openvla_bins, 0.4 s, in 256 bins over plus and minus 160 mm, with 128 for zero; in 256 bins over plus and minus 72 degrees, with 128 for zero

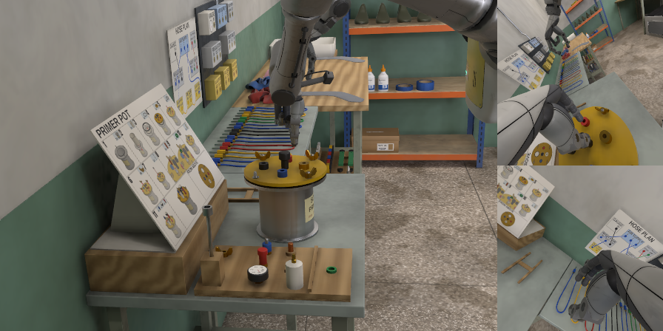R 146 -264 1861, 6 94 33, -99 0 17, 44, tips 14 20 134, 26 81 135, 7 81 136, -11 44 71. L 108 -68 1504, 6 94 34, 5 34 -94, 14, tips 15 -29 134, 16 -71 135, 7 -47 80, -11 -44 71. Base. Camera 687, -6 -94 -34

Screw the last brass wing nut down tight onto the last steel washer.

128 128 128 128 128 128 110 128 128 128 128 128 128 128 128 128 128 128 128 100 148 102 125 90 114 34 128 128 128 128 128 128 128 128 128 128 128 128 128 128 128
